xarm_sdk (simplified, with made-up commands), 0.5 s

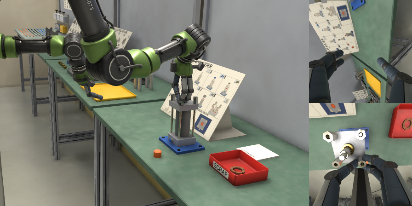R 553 -19 198, 0 -1 -100, 3 -100 1, 5, tips 0 -11 145, 12 13 146, -12 10 146. L 362 228 188, 82 13 -56, -58 28 -77, 80, tips 0 49 145, 12 -48 147, -12 -48 147. Base. Camera -93 -1100 569, 43 85 -30, 90 -44 4
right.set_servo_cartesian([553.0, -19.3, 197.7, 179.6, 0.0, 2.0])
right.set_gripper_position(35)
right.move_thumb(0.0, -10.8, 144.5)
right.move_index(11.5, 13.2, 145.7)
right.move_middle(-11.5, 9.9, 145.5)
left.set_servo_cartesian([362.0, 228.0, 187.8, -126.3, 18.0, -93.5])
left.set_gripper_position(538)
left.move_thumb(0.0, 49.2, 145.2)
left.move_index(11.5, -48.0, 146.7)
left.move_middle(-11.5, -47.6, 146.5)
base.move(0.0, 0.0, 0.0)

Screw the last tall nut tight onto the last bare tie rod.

right.set_servo_cartesian([553.7, -19.4, 196.9, 180.0, -0.3, -19.7])
right.set_gripper_position(0)
right.move_thumb(0.0, 1.9, 139.1)
right.move_index(11.5, -0.2, 140.2)
right.move_middle(-11.5, 0.9, 141.8)
left.set_servo_cartesian([362.8, 227.7, 187.4, -126.3, 18.1, -93.4])
left.set_gripper_position(541)
left.move_thumb(0.0, 49.4, 145.2)
left.move_index(11.5, -47.6, 146.4)
left.move_middle(-11.5, -47.3, 146.4)
base.move(0.1, 0.1, 0.0)
